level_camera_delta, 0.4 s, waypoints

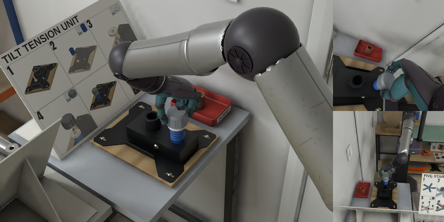R -15 687 812, 0 100 0, 86 0 52, 50, tips 15 13 124, 24 78 126, 6 78 125, -10 42 56, -22 42 51. Camera 819, -4 64 77, 100 6 0

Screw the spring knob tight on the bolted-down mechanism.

R500500500500405500512t500496500i500507500m500507500r500499506l500498505
